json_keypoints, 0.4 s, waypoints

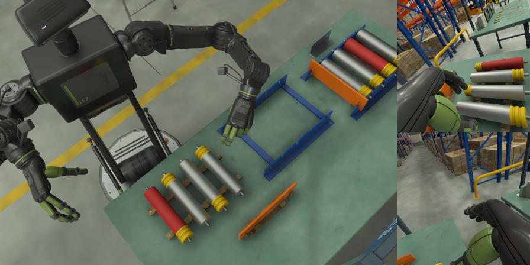R 482 -145 423, 42 61 -67, 86 -50 9, 96, tips 15 -12 123, 21 106 124, 4 106 125, -13 107 122, -28 104 102. L 441 313 193, 4 -37 -93, -69 66 -30, 57, tips 15 -12 124, 24 -85 125, 6 -84 125, -10 -40 66, -21 -39 59. Base. Camera 907 37 1240, -44 16 -88, 50 86 -9
{"right": {"points": [431.0, -219.0, 503.0, 431.9, -116.3, 418.1, 531.8, -174.5, 428.1], "thumb": [14.9, -12.0, 123.1], "index": [21.1, 105.6, 124.2], "middle": [3.9, 106.3, 125.3], "ring": [-12.5, 106.7, 121.6], "little": [-28.2, 104.4, 102.2]}, "left": {"points": [435.5, 357.2, 304.4, 414.3, 338.6, 181.5, 467.4, 287.3, 204.4], "thumb": [15.1, -12.3, 124.4], "index": [23.5, -84.9, 125.4], "middle": [6.5, -84.3, 125.0], "ring": [-9.9, -40.0, 65.6], "little": [-21.1, -39.1, 59.1]}, "base": [0.0, 0.0, 0.000]}

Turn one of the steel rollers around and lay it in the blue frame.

{"right": {"points": [431.4, -219.3, 502.8, 432.3, -116.5, 418.0, 532.2, -174.6, 427.9]}, "left": {"points": [458.6, 320.7, 246.4, 455.7, 314.6, 119.7, 475.6, 240.5, 149.6], "thumb": [15.2, -8.4, 124.4], "index": [23.5, -85.7, 125.4], "middle": [6.5, -86.0, 125.5], "ring": [-9.9, -40.0, 66.0], "little": [-21.4, -39.2, 59.8]}, "base": [0.1, -0.2, 0.000]}
